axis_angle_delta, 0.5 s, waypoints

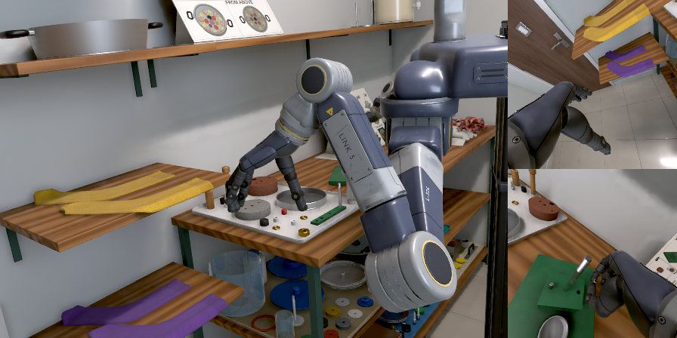R 344 -721 120, 8 17 -98, 98 -18 5, 0, tips 17 35 106, 19 54 108, 6 44 65, -10 42 57, -22 42 52. L 322 349 284, 0 0 -100, -100 0 0, 96, tips 15 12 123, 21 -106 124, 4 -106 125, -13 -107 122, -28 -104 102. Base. Camera 42 1071 567, 37 -89 -27, -93 -36 -9

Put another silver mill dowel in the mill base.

right position: -0.2 0.6 -3.2; rotation: -0.77 -0.13 -0.62 0.2; thumb: 0.1 0.3 -0.2; index: 0.1 -0.4 -0.2; middle: 0.0 0.0 0.0; ring: 0.0 0.0 0.0; little: 0.0 0.0 0.0
left position: 0.0 0.0 0.0
base: 0.0 0.0 0.0
